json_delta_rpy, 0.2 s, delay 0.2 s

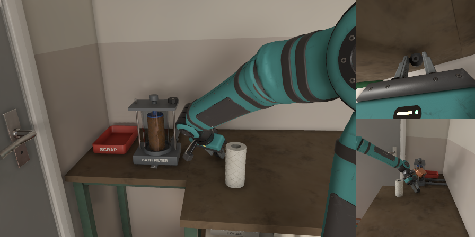R 600 -200 27, 24 -60 -77, 93 37 0, 35. Camera -50 324 469, 81 -47 -35, -51 -86 -4

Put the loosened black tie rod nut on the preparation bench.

{"arm": {"position": {"x": 0.1, "y": 0.0, "z": 0.0}, "rotation": {"roll": 0.0, "pitch": 0.0, "yaw": -0.5}, "grip": 0.51}}
